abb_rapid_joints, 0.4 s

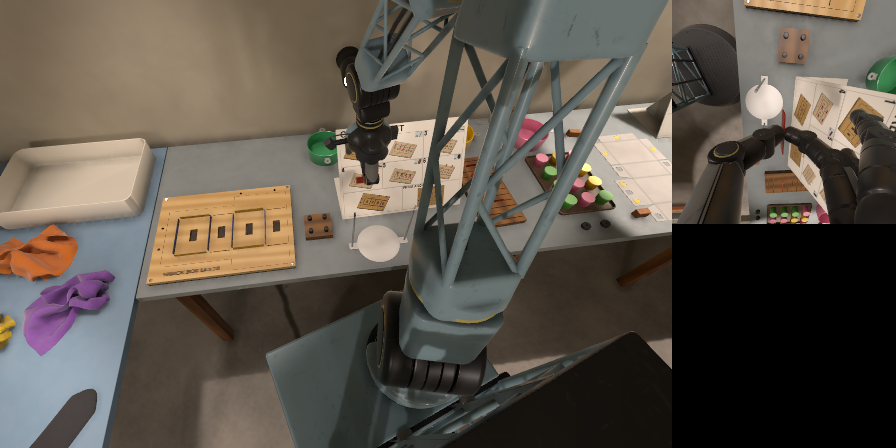R joints 32 11 16 133 -12 33 10, 496 -146 287, 5 -8 -100, 96 -27 7, 0, tips 0 -11 175, 30 95 176, 0 9 177, -30 94 176. Torso joints 584. Base. Head -25 56. Camera 4 174 923, 50 -24 -83, -42 -91 0
MoveAbsJ [31.7,10.6,16.4,133.2,-11.8,33.0,10.0], vmax, fine, tool0;
g_MoveTo 0.0;
Set_thumb [0.0,-11.1,175.2];
Set_index [30.3,94.9,176.5];
Set_middle [0.0,8.5,177.4];
Set_ring [-30.3,94.0,175.9];
Set_torso [583.7];
Set_base [0.0,0.0,0.0];
Set_head [-25.0,56.3];

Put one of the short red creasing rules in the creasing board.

MoveAbsJ [19.5,13.8,18.3,132.8,-17.3,31.7,28.7], vmax, fine, tool0;
Set_thumb [0.0,-0.5,170.6];
Set_index [30.3,94.5,176.6];
Set_middle [0.0,-8.1,169.7];
Set_base [0.0,-0.1,0.0];
